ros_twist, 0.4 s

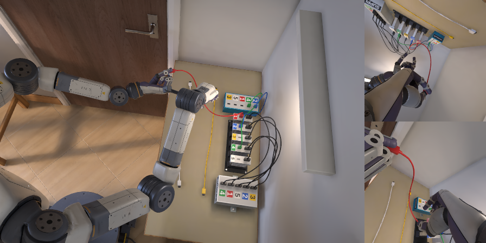R 718 -346 1025, 8 -17 -98, 100 2 7, 17, tips 15 25 124, 15 69 125, 6 44 74, -10 40 66, -21 39 60. L 739 -175 1085, 95 -9 30, -3 93 38, 0, tips 5 -48 120, 23 -47 123, 7 -45 62, -10 -43 56, -22 -42 51. Base. Camera 205 -489 2000, 37 17 -91, 49 -87 4

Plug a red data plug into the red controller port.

right_twist: {linear: {x: -0.088, y: 0.102, z: 0.119}, angular: {x: 0.87, y: 0.40, z: 0.15}}
right_gripper: {position: 0.016}
right_thumb: {thumb_x: 0.000, thumb_y: 0.000, thumb_z: 0.000}
right_index: {index_x: 0.000, index_y: 0.000, index_z: 0.000}
right_middle: {middle_x: 0.000, middle_y: 0.000, middle_z: 0.000}
right_ring: {ring_x: 0.000, ring_y: 0.000, ring_z: 0.000}
right_little: {little_x: 0.000, little_y: 0.000, little_z: 0.000}
left_twist: {linear: {x: -0.110, y: -0.047, z: -0.068}, angular: {x: 0.45, y: -0.92, z: -0.32}}
left_gripper: {position: 0.000}
left_thumb: {thumb_x: 0.000, thumb_y: 0.000, thumb_z: 0.000}
left_index: {index_x: 0.000, index_y: 0.000, index_z: 0.000}
left_middle: {middle_x: 0.000, middle_y: 0.000, middle_z: 0.000}
left_ring: {ring_x: 0.000, ring_y: 0.000, ring_z: 0.000}
left_little: {little_x: 0.000, little_y: 0.000, little_z: 0.000}
cmd_vel: {linear: {x: 0.000, y: 0.000}, angular: {z: 0.000}}
